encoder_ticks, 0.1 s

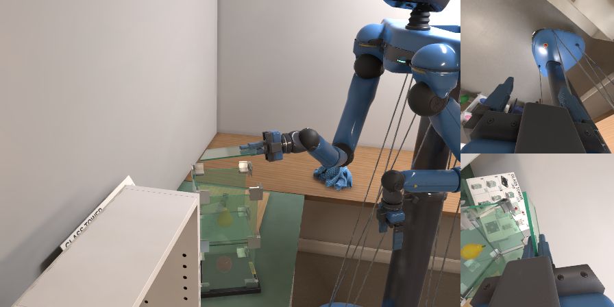R joints -44 22 102 -50 -54 -36, 627 122 480, 99 9 -10, 12 -24 96, 9. L joints 1 -50 143 0 -100 -1, 118 217 171, -12 0 -99, 0 -100 0, 94. Torso joints 840. Base. Camera 860 1452 1060, -13 -91 -40, -99 13 2
1545,2302,3212,1475,1429,1641,9,2061,1476,3679,2048,912,2038,94,840,0,0,2048

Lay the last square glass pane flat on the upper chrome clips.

1554,2275,3172,1474,1564,1590,0,2056,1477,3679,2048,912,2043,94,840,0,0,2048
